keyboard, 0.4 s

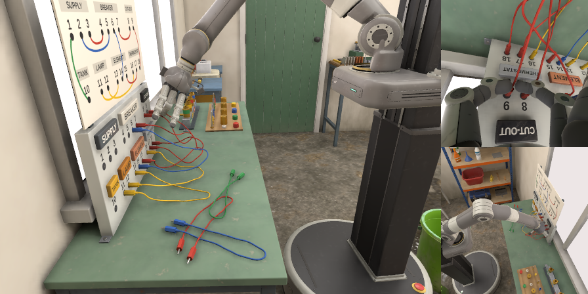R -225 310 991, -52 84 -16, 23 -4 -97, 4, tips 0 -16 157, 30 124 157, 0 11 159, -30 124 157. Camera 479, -2 41 91, 100 4 0

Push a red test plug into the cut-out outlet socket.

> a6 x4 thumb 0 -1 3 index 0 3 -3 middle 0 5 6 ring 0 6 -4
